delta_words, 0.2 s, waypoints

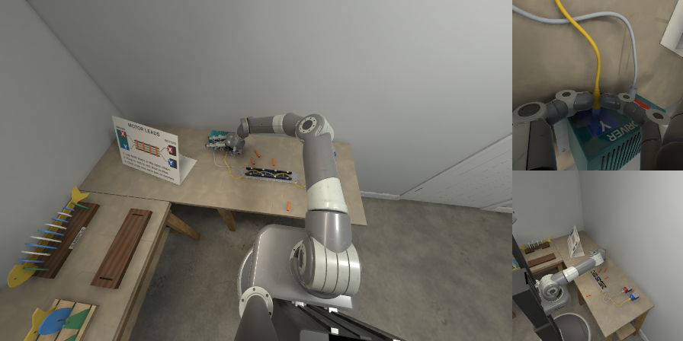R -187 860 674, -53 85 7, -84 -53 11, 5, tips 0 -17 157, 30 126 156, 0 12 160, -30 125 157. Base. Camera 1692, 0 85 53, 100 0 0

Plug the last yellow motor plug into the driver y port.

R away 2 tipaway 0 close 5t500514491i500500500m500480488r500501499 B500500500
